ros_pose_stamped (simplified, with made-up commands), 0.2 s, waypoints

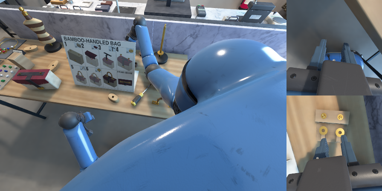R 706 -391 920, 35 29 -89, 63 -78 0, 30. L 451 109 794, 31 -9 -95, -15 -99 4, 36. Base. Head -39 61. Camera 81 -41 1459, 38 -30 -87, -63 -78 0
right_pose: {position: {x: 0.7057, y: -0.3913, z: 0.9202}, orientation: {x: -0.917, y: -0.325, z: -0.219, w: 0.078}}
right_gripper: {position: 0.0300}
left_pose: {position: {x: 0.4507, y: 0.1093, z: 0.7937}, orientation: {x: 0.984, y: -0.071, z: 0.159, w: 0.034}}
left_gripper: {position: 0.0356}
base: {forward: 0.0000, left: 0.0000, turn_left: 0.000}
head: {pan: -0.678, tilt: 1.064}

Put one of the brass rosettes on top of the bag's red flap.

right_pose: {position: {x: 0.7186, y: -0.3914, z: 0.9048}, orientation: {x: -0.917, y: -0.325, z: -0.219, w: 0.078}}
left_pose: {position: {x: 0.4507, y: 0.1091, z: 0.7936}, orientation: {x: 0.984, y: -0.071, z: 0.159, w: 0.034}}
